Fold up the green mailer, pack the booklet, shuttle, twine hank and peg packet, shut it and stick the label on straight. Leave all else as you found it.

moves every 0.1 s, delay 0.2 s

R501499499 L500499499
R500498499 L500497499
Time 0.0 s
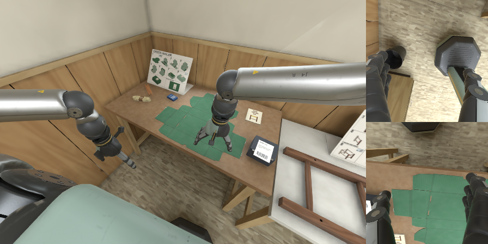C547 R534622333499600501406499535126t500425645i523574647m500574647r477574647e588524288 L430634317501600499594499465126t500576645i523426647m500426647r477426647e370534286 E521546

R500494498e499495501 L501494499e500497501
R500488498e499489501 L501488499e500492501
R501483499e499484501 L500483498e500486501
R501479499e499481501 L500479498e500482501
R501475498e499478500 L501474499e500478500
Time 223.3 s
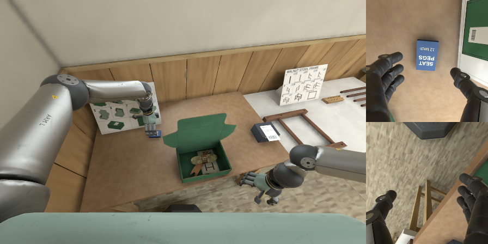C552 R585667281500600499429500570109t500435645i523562646m500562647r477563647e644558256 L453673372500600500497500600083t500551645i523451647m500451647r477451646e422558318 E500552

hold
hold
L499519499t500497500i500502500m500501500r500502500
L499537499t500494500i500505500m500505500r500505500e513534498
L499537498i500505500r500505500
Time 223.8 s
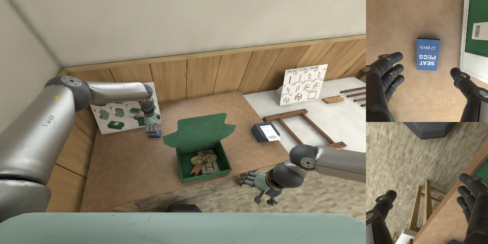C552 R585667281500600499429500570109t500435645i523562646m500562647r477563647e644558256 L453674372500600500497500600083t500551645i523451647m500451647r477451646e423561318 E500552

L499525498i500505500m500505500r500505500
L499512498i500505500m500505500r500505500
Li500505500m500505500r500505500
Lt500498500i500505500m500505500r500505500
Lt500496500i500505500m500505500r500505500
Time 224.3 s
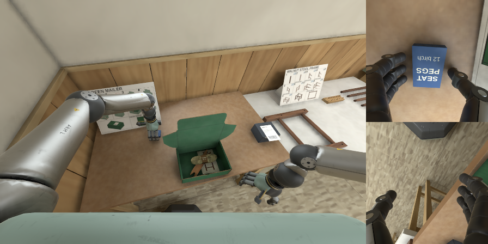C552 R585666281500600499429500570109t500435645i523562646m500562647r477563647e644558255 L453688372500600500497500600071t500546645i523458646m500457647r477458646e426571317 E500552

Lt500495500i500505500m500505500r500505500
Lt500495500i500505500m500505500r500505500
Lt500495500i500505500m500505500r500505500
Lt500495500i500505500m500505500r500505500
Lt500495500i500505500m500505500r500505500
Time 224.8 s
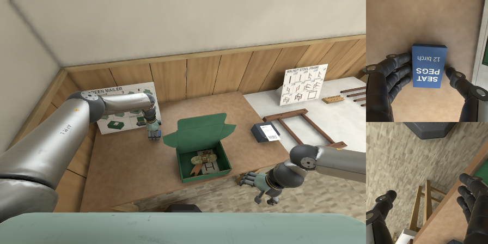C552 R585667281500600499429500570109t500435645i523562646m500562647r477563647e644558255 L453688372500600500497500600059t500541645i523465647m500464647r477465646e426570317 E500552

Lt500495500i500505500m500505500r500505500
Lt500495500i500505500m500505500r500505500
Lt500500499i500501500m500505500r500505500
Lt500497500i500501500m500501500r500501500
Lt500491499i500503499m500503499r500502499
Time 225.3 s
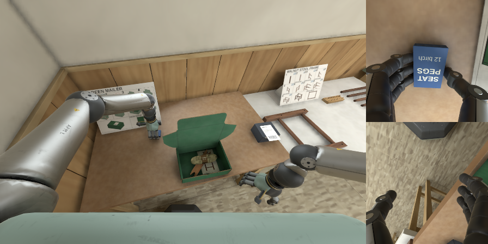C552 R585667281500600499429500570109t500435645i523562646m500562647r477563647e644558256 L453688372500600500497500600049t500538645i523470647m500471647r477471647e426570317 E500552

Lt500485498i500506499m500505499r500504499
Lt500485497i500507498m500506498r500506498
L499498499i500508498m500508498r500508498
L499492499
L499482499
L500469499
L499459497
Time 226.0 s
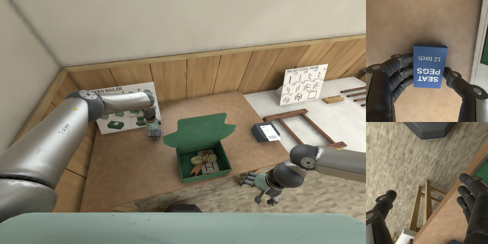C552 R585667281500600499429500570109t500435645i523562646m500562647r477563647e644558255 L453684372500600500497500600047t500535645i523471646m500471647r477471646e425568317 E500552

L499451494500499500500
L500447490
L501446485500499500500
L501448481500498500500
L503450478e483469492
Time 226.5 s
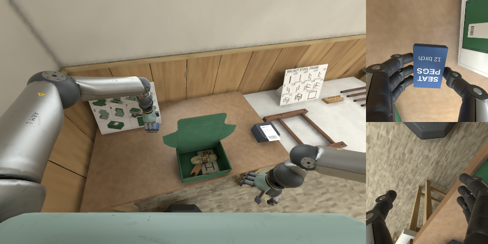C552 R585667281500600499429500570109t500435645i523562646m500562647r477563647e644558255 L454659368500600501496499600047t500535645i523471646m500471647r477471646e413551316 E500552

L505451475499498500500e487470492
L507453472e487473491
L509455469499499500500e490470490
L513457467499499500500e496465490
L516459466499498500500e500464490
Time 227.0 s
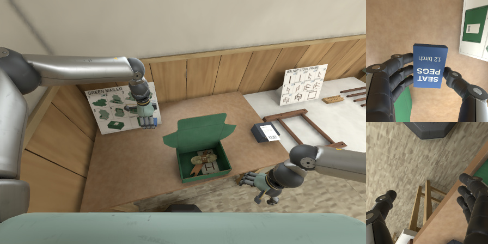C552 R585667281500600499429500570109t500435645i523562646m500562647r477563647e644558256 L457633355500600501493499600047t500535645i523471646m500471647r477471646e404535310 E500552

L520462466499498500500e504467491
L524465466e508471493
L529468466499499500500e515469494
L533472467499498500500e520473497
L539478468500498500500e526481502
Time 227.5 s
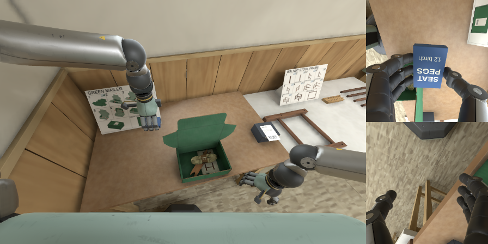C552 R585667281500600499429500570109t500435645i523562646m500562647r477563647e644558256 L469613337500600500490499600047t500535645i523471646m500471647r477471646e407516305 E500552

L544485472e531489506
L548492477499499499500e538495510
L550500482499498499500e543500512
L551509487
L549516491500499500500
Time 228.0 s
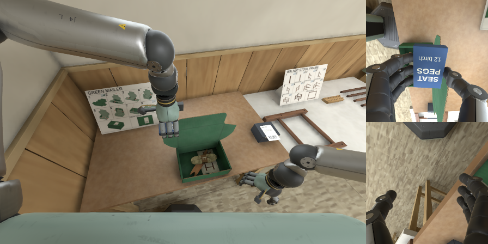C552 R585667281500600499429500570109t500435645i523562646m500562647r477563647e644558256 L493607324500600500487500599047t500535645i523471646m500471647r477471646e425510309 E500552

L546523495500498499500
L543529499
L538535502500499499500
L534539503501499500500
L529544503501498500500
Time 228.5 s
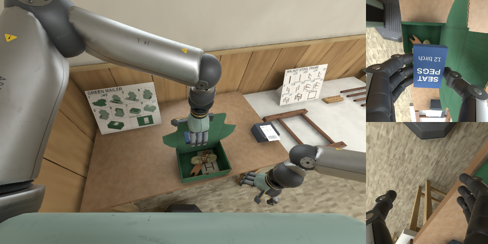C552 R585667281500600499429500570109t500435645i523562646m500562647r477563647e644558256 L518621322500600499485501599047t500535645i523471646m500471647r477471646e449520315 E500552

L524547504
L518549504500499499500
L512550503501499499500
L507552502501498499500
L503552501
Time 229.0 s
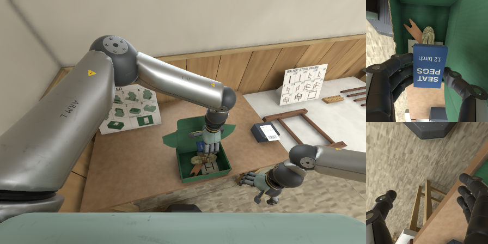C552 R585667281500600499429500570109t500435645i523562646m500562647r477563647e643558256 L531647325499600499482501598047t500535645i523471646m500471647r477471646e466539317 E500552

L501546500
L499541499e505537498
L498535499e503537498
L498530499e501535497
L498523499e501525496
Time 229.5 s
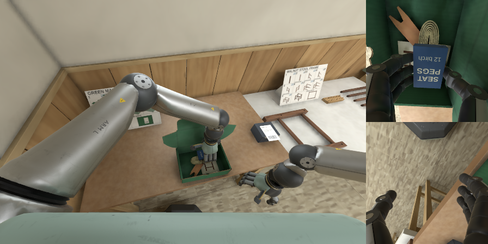C552 R585667281500600499429500570109t500435645i523562646m500562647r477563647e643558256 L532672325500600499481501598047t500535645i523471646m500471647r477471646e470559316 E500552

L498516499e504516497
L499508499
hold
hold
hold
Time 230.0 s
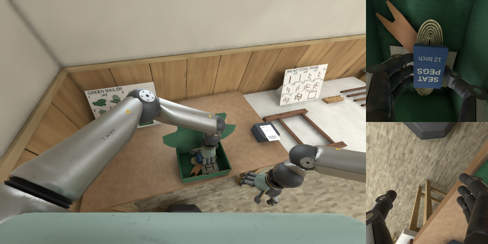C552 R585667281500600499429500570109t500435645i523562646m500562647r477563647e644558256 L532679325500600500481500598046t500535645i523471646m500471646r477471646e470566315 E500552

L499499499
hold
hold
hold
L499499499
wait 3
Lt500490498i500505499m500505499r500505499
Lt500497500i500501500m500501500r500501500
Lt500501500i500499500m500499500r500499500
hold
Lt500501500i500499500m500499500r500499500
Li500499500m500499500r500499500
Lt500503500i500497500m500497500r500497500
Lt500507500i500492500m500491500r500491500
Li500492500
Lt500503500
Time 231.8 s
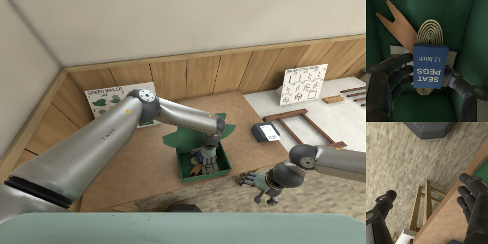C552 R585667281500600499429500570109t500435645i523562646m500562647r477563647e644558256 L532679325500600500481500598056t500540645i523466646m500466647r477466646e470566315 E500552

hold
Lt500499500
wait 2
L499498499t500499500
L499493499
L499486499
L499476499
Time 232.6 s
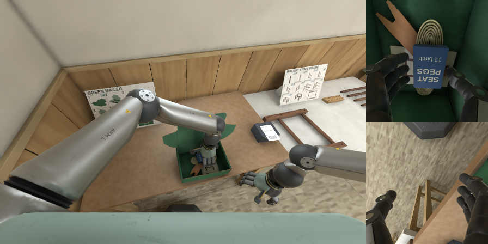C552 R585667281500600499429500570109t500435645i523562646m500562647r477563647e644558256 L532678325500600500481500598064t500543645i523461646m500461646r477461646e470565315 E500552

L499467499
L499462499
L499465499
L499478499
hold
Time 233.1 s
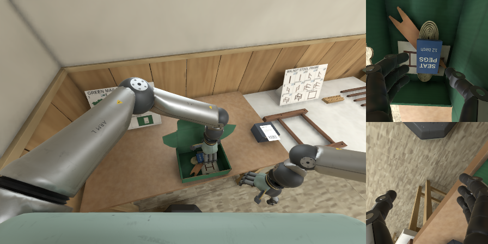C552 R585667281500600499429500570109t500435645i523562646m500562647r477563647e644558256 L532663325500600500481500598064t500542645i523461646m500461646r477461646e467555317 E500552

hold
hold
B499499501
B498497502
B497496502
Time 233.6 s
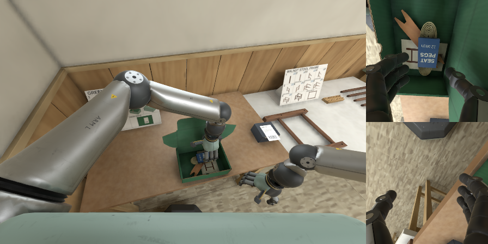C552 R585667281500600499429500570109t500435645i523562646m500562647r477563647e644558256 L532660325500600500481500598064t500542645i523461646m500461646r477461646e466554317 E500552

B497496502
hold
hold
L498499500
hold
